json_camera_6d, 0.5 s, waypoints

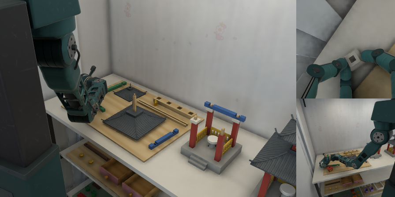R -343 -37 1489, -36 29 88, 61 79 -1, 18, tips 0 -6 154, 32 19 152, -7 4 154. Base. Camera 732, 2 -87 -50
{"arm": {"position": [-0.343, -0.037, 1.489], "rotation": [0.705, -0.536, 0.465, 0.611, 0.791, -0.014], "gripper": 0.018, "thumb": [0.000, -0.006, 0.154], "index": [0.032, 0.019, 0.152], "middle": [-0.007, 0.004, 0.154]}, "base": [0.000, 0.000, 0.000]}

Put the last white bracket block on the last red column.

{"arm": {"position": [-0.342, -0.055, 1.479], "rotation": [0.704, -0.532, 0.470, 0.610, 0.792, -0.017], "gripper": 0.003, "thumb": [0.000, -0.002, 0.151], "index": [0.029, 0.017, 0.152], "middle": [-0.001, 0.000, 0.150]}, "base": [0.000, 0.000, 0.000]}
